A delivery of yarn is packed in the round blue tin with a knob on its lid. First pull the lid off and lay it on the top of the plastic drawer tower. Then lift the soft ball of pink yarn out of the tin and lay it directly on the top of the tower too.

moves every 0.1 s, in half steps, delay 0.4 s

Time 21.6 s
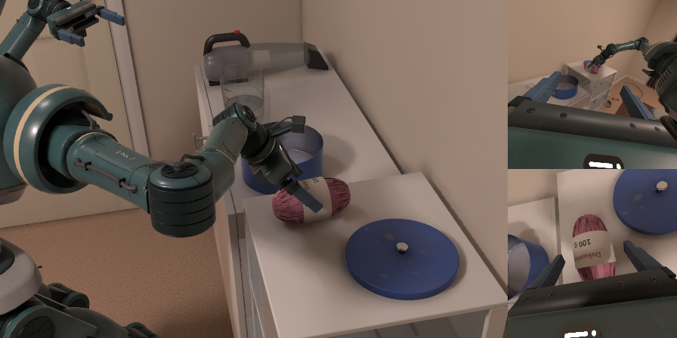C533 R514679507558580515525500403109e469622425 L407633601578507438437506422110e313677609

R490472497
R496488499
hold
hold
hold
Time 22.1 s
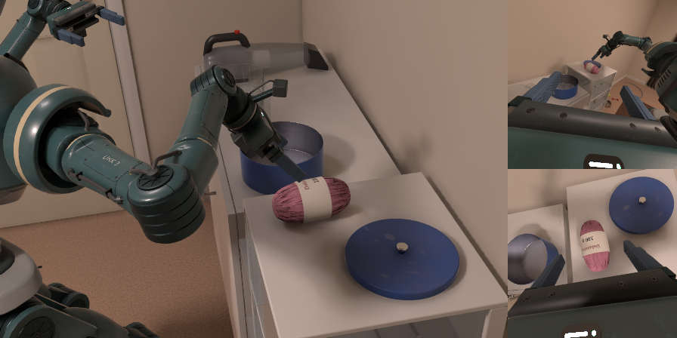C533 R507661505558580515525500403109e465621422 L407633601578507438437506422110e313677609

hold
hold
hold
hold
hold
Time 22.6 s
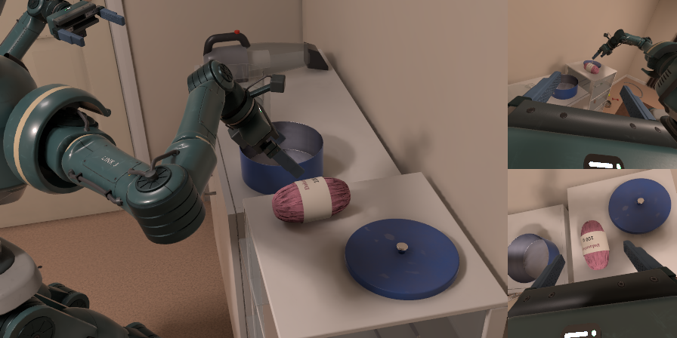C533 R507659505558580515525500403109e465621422 L407633601578507438437506422110e313677609

hold
hold
hold
hold
hold
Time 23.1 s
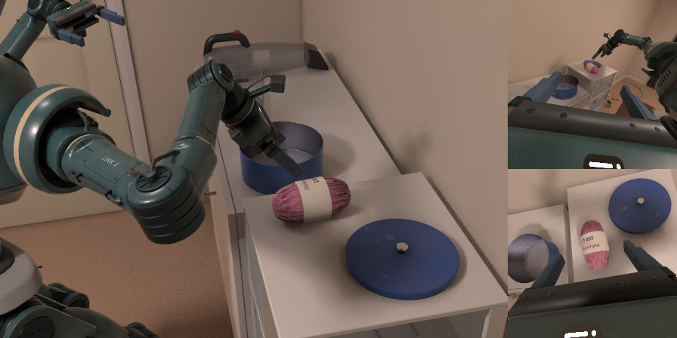C533 R507659505558580515525500403109e465621422 L407633601578507438437506422110e313677609

done
